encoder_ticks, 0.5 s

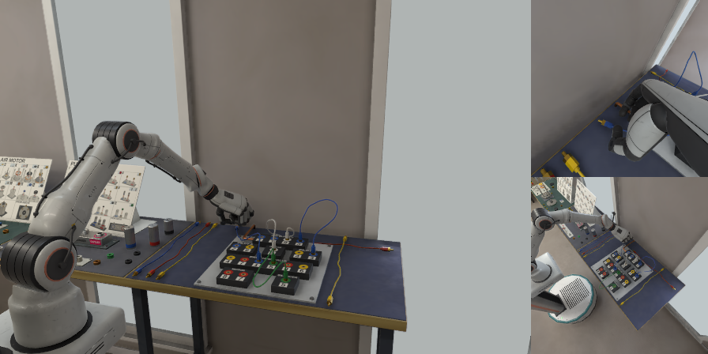R joints 5 44 80 134 -40 -56, 839 -162 883, 32 6 -94, 32 -95 5, 11, tips 24 44 154, 25 90 157, 9 61 105, -14 57 94, -30 56 85. Torso joints 500. Base. Camera -541 -717 1477, 92 28 -26, 29 -96 -2
2109,2550,2961,3575,1589,1412,11,24,44,154,25,90,157,9,61,105,-14,57,94,-30,56,85,500,0,0,2048

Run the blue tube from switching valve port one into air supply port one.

2098,2617,2894,3578,1573,1430,11,24,43,154,24,90,157,9,62,105,-14,57,94,-30,56,85,500,0,0,2048
